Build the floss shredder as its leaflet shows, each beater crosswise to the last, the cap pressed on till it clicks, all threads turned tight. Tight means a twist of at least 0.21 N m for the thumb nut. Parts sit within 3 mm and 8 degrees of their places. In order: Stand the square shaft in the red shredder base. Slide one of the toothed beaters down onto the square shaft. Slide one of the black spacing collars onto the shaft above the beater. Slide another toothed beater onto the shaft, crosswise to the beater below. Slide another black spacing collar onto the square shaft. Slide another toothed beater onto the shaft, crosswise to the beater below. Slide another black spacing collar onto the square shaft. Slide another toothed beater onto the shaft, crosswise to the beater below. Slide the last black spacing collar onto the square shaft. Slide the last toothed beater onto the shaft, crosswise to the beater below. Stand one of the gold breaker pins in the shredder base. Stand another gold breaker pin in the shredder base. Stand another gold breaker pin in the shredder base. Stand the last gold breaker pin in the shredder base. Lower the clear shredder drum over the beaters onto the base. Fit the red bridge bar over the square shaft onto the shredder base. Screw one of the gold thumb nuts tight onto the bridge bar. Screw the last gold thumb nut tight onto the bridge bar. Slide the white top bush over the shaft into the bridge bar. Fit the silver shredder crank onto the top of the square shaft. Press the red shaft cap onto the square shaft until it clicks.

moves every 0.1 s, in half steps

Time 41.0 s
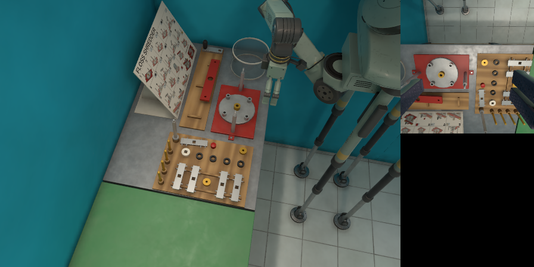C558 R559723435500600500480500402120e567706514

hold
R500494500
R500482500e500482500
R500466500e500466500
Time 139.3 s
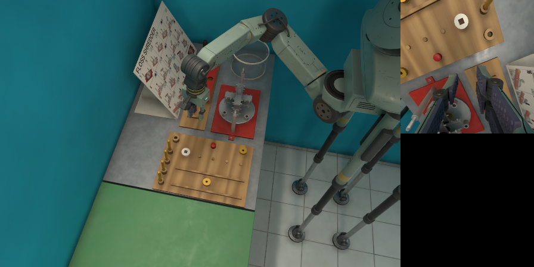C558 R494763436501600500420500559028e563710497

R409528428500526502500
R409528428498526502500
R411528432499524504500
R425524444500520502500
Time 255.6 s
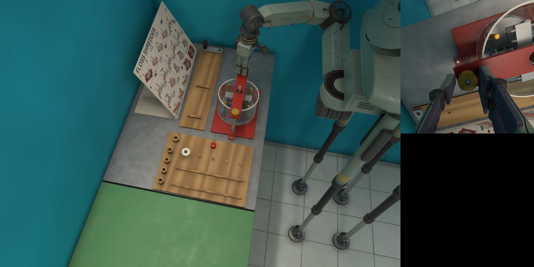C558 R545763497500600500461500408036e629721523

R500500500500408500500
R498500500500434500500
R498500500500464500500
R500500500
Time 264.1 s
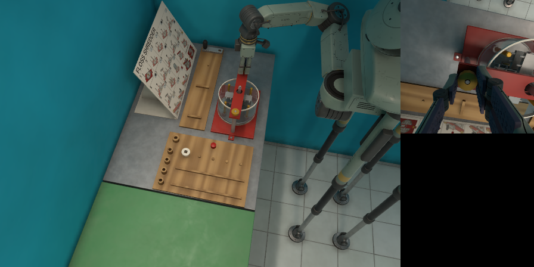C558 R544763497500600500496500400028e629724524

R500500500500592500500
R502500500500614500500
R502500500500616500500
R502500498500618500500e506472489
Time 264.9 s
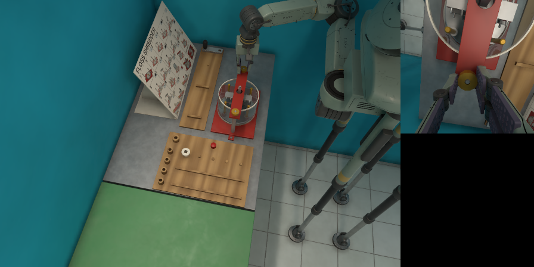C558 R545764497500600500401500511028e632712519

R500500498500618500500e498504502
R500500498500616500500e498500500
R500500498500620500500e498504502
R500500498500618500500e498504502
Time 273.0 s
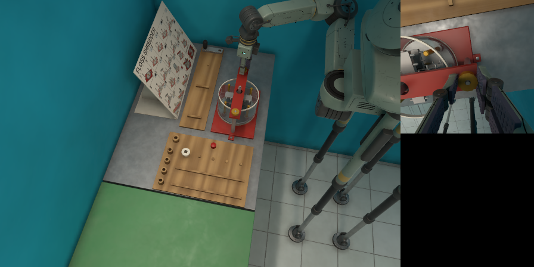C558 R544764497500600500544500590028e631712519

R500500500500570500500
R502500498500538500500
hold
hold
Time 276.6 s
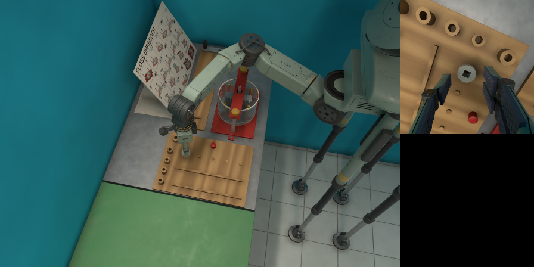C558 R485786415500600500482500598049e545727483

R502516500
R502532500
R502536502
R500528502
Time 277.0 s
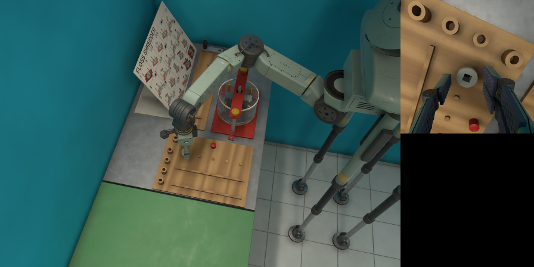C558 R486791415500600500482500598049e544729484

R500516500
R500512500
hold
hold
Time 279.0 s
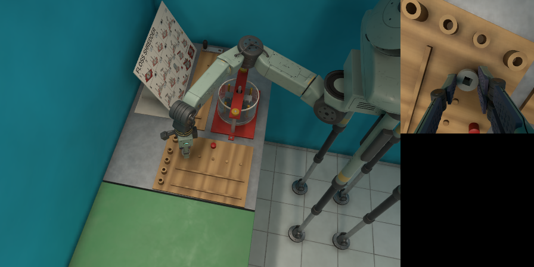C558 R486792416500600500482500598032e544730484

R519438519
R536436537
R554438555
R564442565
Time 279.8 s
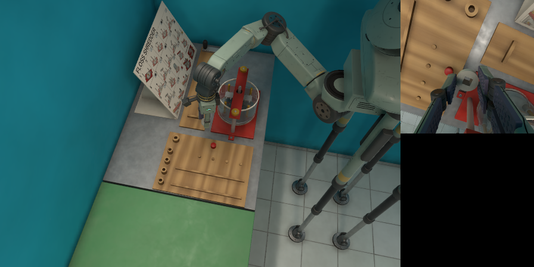C558 R507768437499600500482500598032e567718504

R569444571
R571444572
R571444572
R571444574
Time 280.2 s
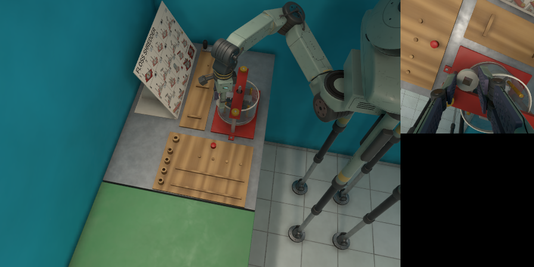C558 R521757452499600500482500598032e584715514

R569444573500498498500
R569448571
R562462564
R548482550e574484509
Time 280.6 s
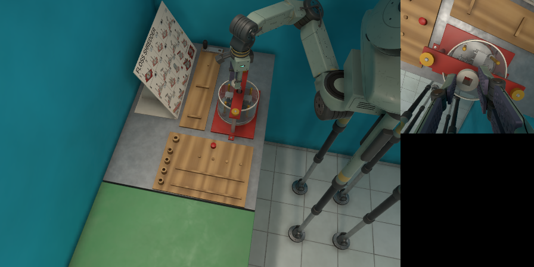C558 R535746466499600499481501598032e602715519

R529514530e555486504
R514536514502500500500
R505532503
R500512502
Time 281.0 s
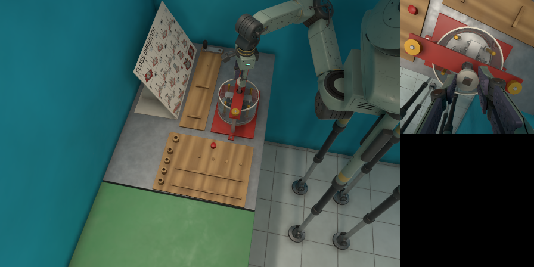C558 R539751470500600500481500598032e609714520

hold
hold
R498508500
R498516500
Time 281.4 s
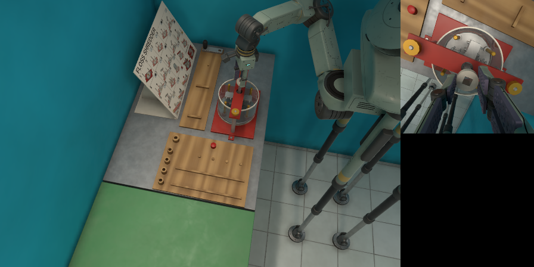C558 R539751470500600500481500598032e610715521

R498520500
R498520500
R500518500
R500518500
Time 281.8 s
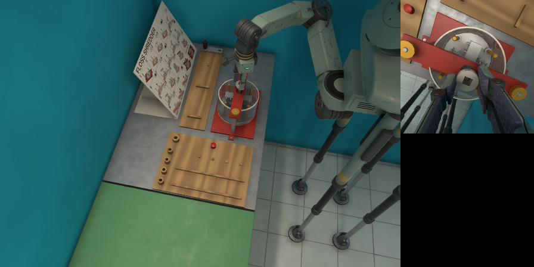C558 R539755470500600500481500598032e609717521

R500520500
R500520500
R500518500
R500518500
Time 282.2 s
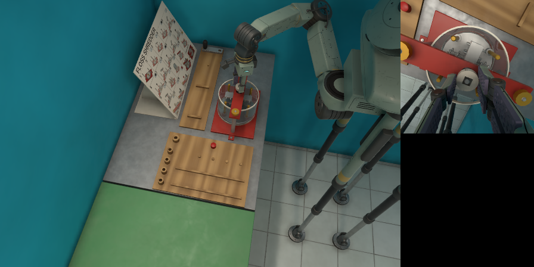C558 R539759470500600500481500598032e610718522

R500520500
R500520500
R500516500
R500514500
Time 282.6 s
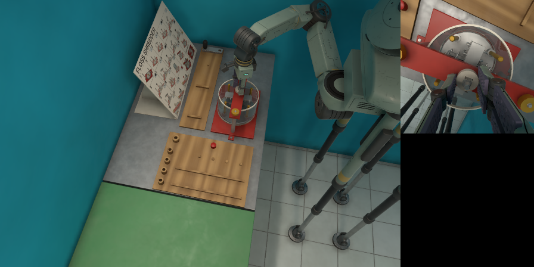C558 R539763470500600500481500598032e610720523

R500510500
hold
hold
R500502500500500498510
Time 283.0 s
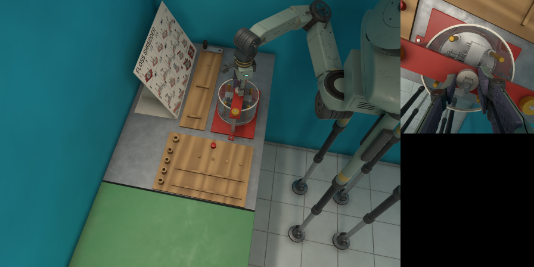C558 R539764470500600500481500598032e610721523

hold
hold
hold
hold
hold
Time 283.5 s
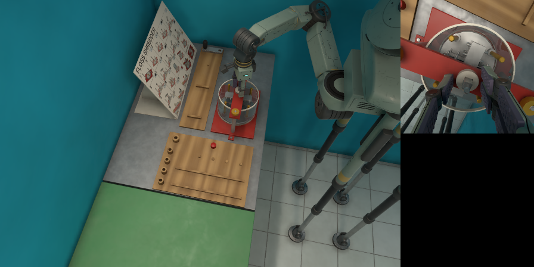C558 R539765470500600500481500598043e610721523

R500484500
R500456500
R500438500
R500438500
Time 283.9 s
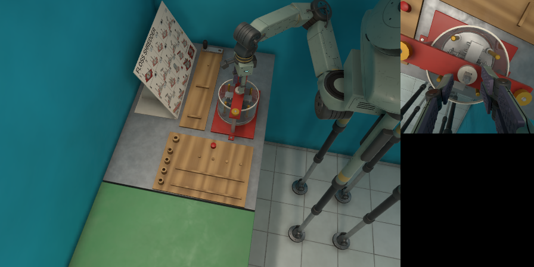C558 R539757470500600500481500598043e609717522

R500460500
R500480500
hold
hold
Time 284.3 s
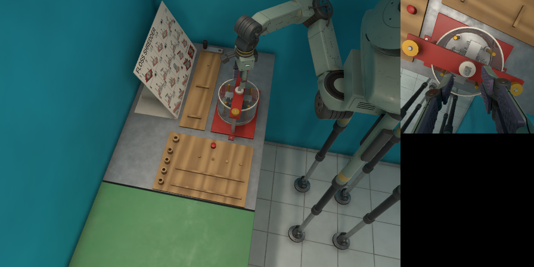C558 R539752470500600500481500598043e609714521

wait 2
B499499499
B492495495
B480488488
B469482482
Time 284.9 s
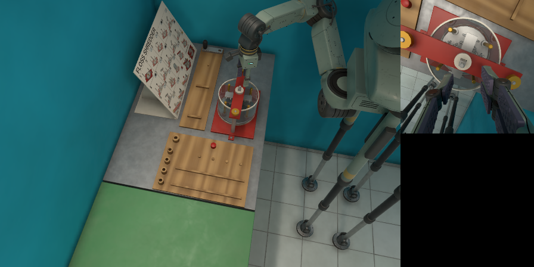C558 R545752474501600500483500599043e614714523

B467481480
B477487486
hold
R495504497500500500500
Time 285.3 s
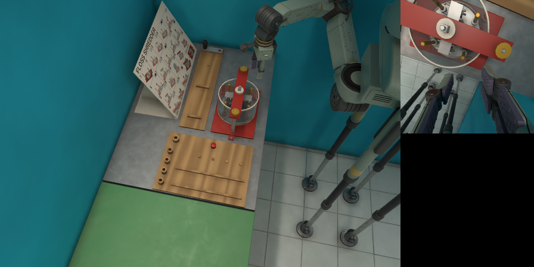C558 R556752482500600500486500599043e629715529

hold
hold
hold
hold
hold
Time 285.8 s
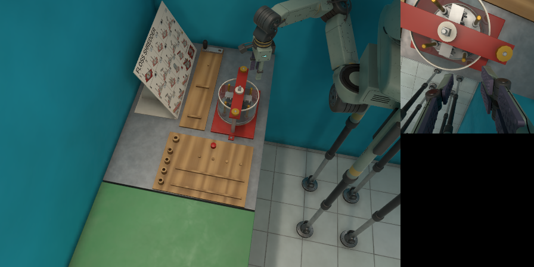C558 R555752481500600500486500599043e628715528

Re511482494
Re522460485
Re527450480
hold
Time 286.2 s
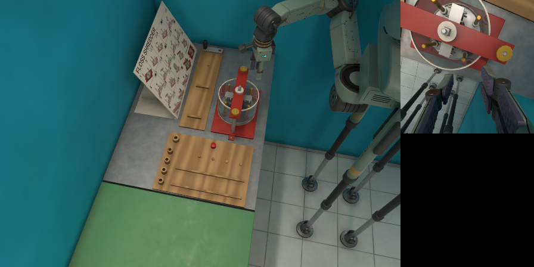C558 R555752481500600500486500599043e632708526

Re509484492
hold
hold
R486506529500504500500
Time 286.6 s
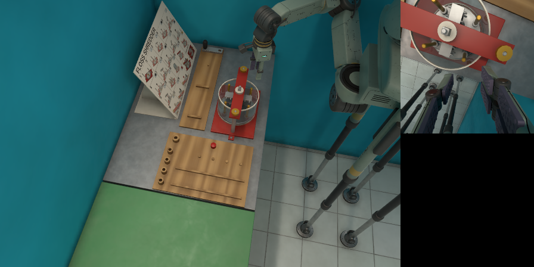C558 R555752481500600500486500599043e633706525

R469512561502508500500
R458518584502510500500
R453520591502512502500
R452522595502514502500
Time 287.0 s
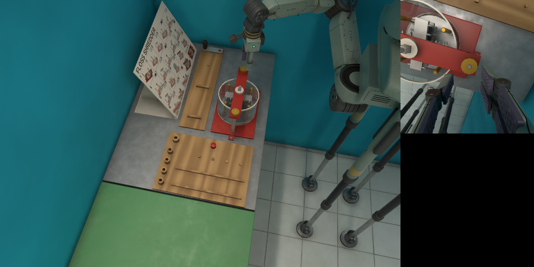C558 R546755499500600500494500600043e631709526

R454526595502512502497
R452534595504512501500
R453540591504512501500
R454546587504512501500
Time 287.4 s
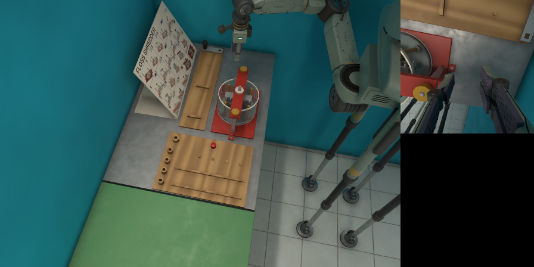C558 R537763518500600502503498600040e626714528

R456550586502512502500
R458554586502510500500
R456554586502510502500
R456554584504512501500
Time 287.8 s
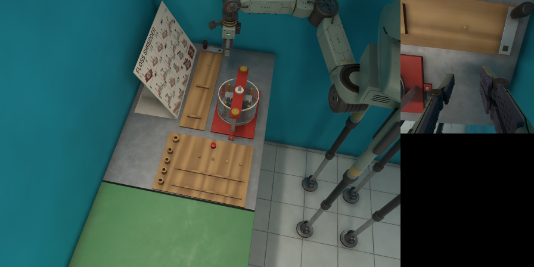C558 R528773535501600503510497599040e619720529

R456554586504512501500
R456554584504510501500
R457552582504510501500
R465542568504510501500
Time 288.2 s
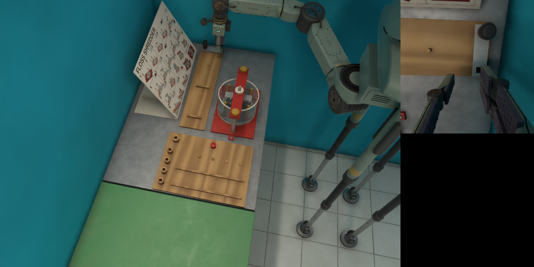C558 R520784552502600504518496598040e608727528

R472532553502508502500
R484518530
hold
hold
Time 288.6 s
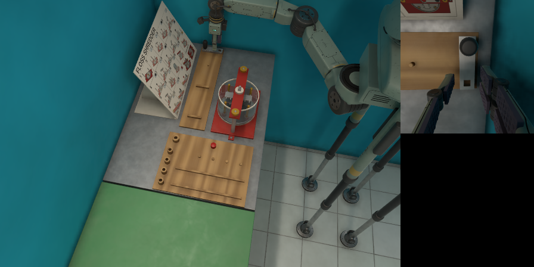C558 R517787558501600504521495598040e603730527

hold
hold
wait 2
R498500498
hold
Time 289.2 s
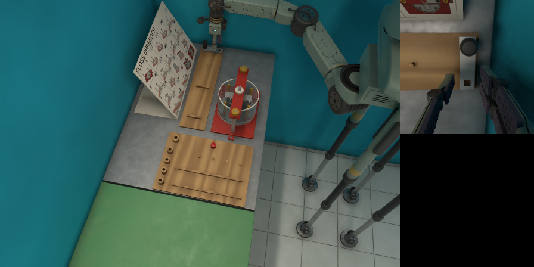C558 R517787557501600505521495598040e603730527

hold
hold
R500518500
R500536502
R500542502
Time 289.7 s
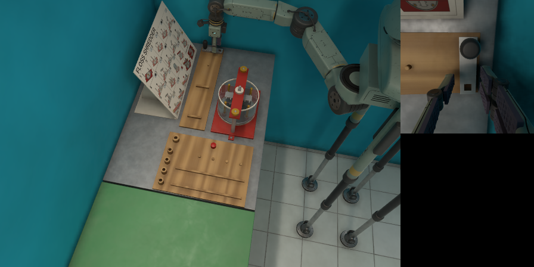C558 R517792558501600505521495598040e603732528

R500530502
R500520500
R500512502
hold
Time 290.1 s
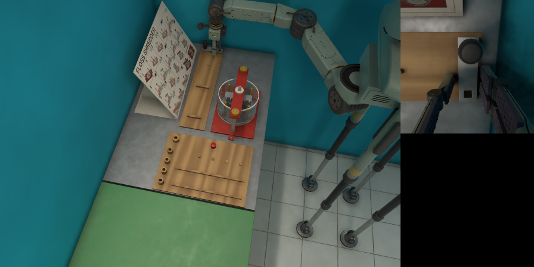C558 R517796558501600505521495598040e603734528

hold
R500500500502500500480
hold
hold
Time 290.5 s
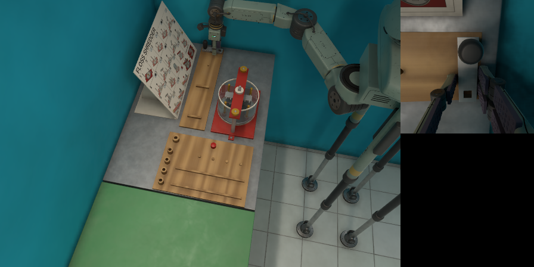C558 R517796558501600506521494598029e603734528

hold
hold
hold
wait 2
R500478500
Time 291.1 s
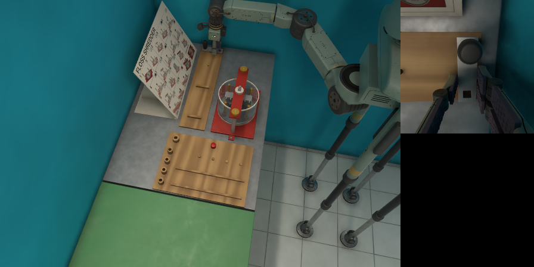C558 R517796558501600506521494598028e603734528

R500456498
R502446489500504500500
R506452478498510500500
R512458459500522500500
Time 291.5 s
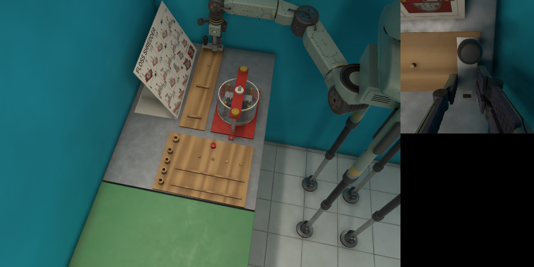C558 R518787556501600505524495597028e603730527

R517460442500534500500
R520460427500540500500
R520460425498540500500
R520462427498540500500
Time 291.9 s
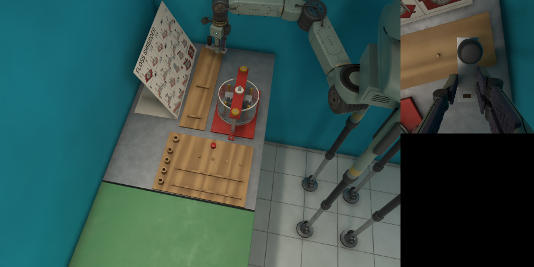C558 R521779542502600505548494588028e609723528

R520462427498540500500
R522460424500540500500
R522462426500540498500
R520462427498540500500
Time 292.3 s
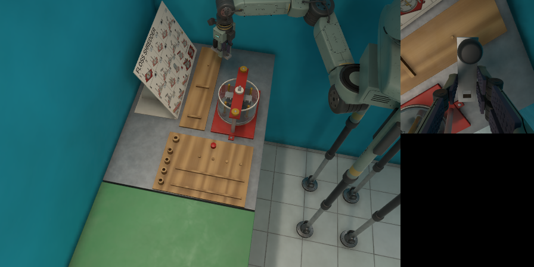C558 R526771527504600505570494571028e614716527

R520462425498540500500
R521460424500540500500
R520460425500540498500e505482493
R520460425498542500500e500498500
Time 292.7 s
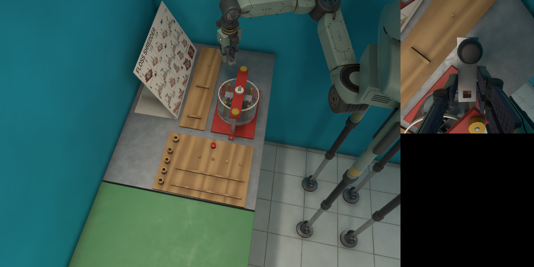C558 R530763512505600503588494548028e616710524

R520462427498540500500e501492496
R520464427498540500500e500482492
R519464423500540498500e493490493
R520464425500540500500e493488493
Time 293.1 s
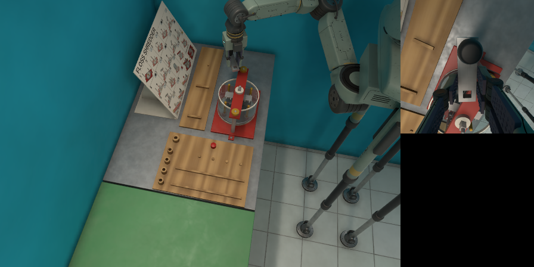C558 R534756496505600502598495521028e616708524

R520466427500540500500e491492494
R520466427500540500500e489494494
R518470429498540498500e488488490
R515484444498534498500e487496495
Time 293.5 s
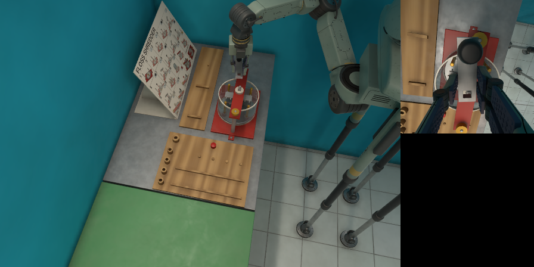C558 R538750482505600500600495493028e614705522

R512500457500526500500e484514503
R507526474500514500500
R504540487
R501530496
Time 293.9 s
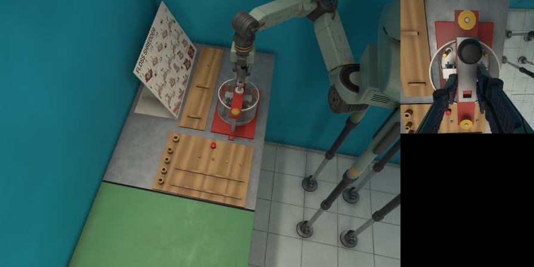C558 R540754475505600499598495480028e612708523

R500510498
hold
hold
R500506502500502500500
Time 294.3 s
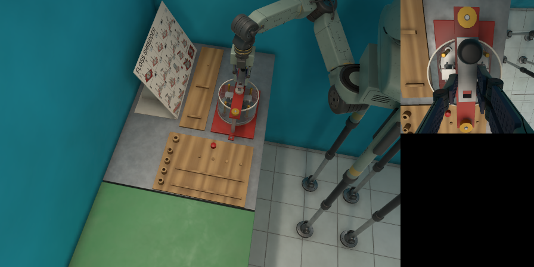C558 R540755475505600499598495481028e612709523

R500514502
R500520502502502500500
R500518500
R500518500
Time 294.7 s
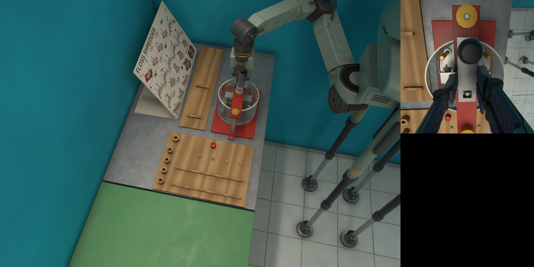C558 R540759475505600500598495479028e612710524

R500518500
R500514500
R500510500
hold
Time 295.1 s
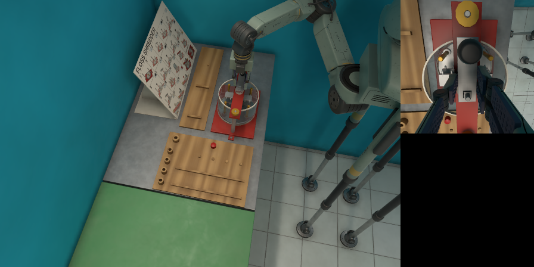C558 R540762475505600500598495479028e612711524

hold
hold
hold
R500500500500500500510
R500500500500500500508
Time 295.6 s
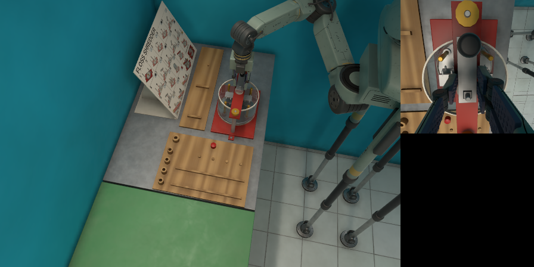C558 R540762475505600499598495479032e612711524

hold
hold
R500484500
R500456500
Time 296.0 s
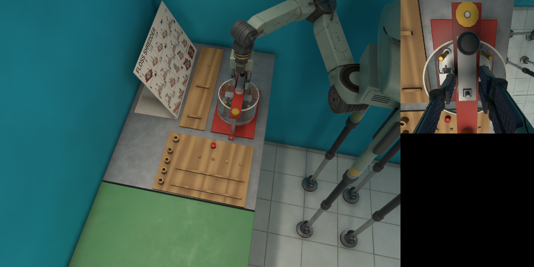C558 R540760475505600499598495479036e612711524

R496440493500498502500
R493450483500494502500
R483474467500486500500e467494486
R471496447500476500500e445502482
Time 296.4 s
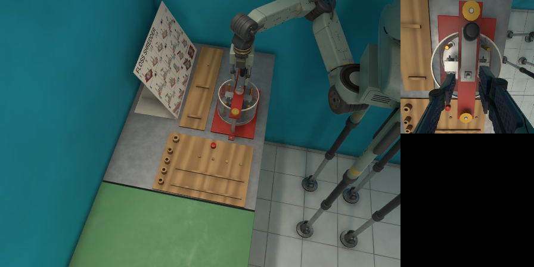C558 R537751470504600500599496486036e609707521

R463510430500468502500e432506477
R460516422500464502500
R459518416498464502500
R457520417498464502500
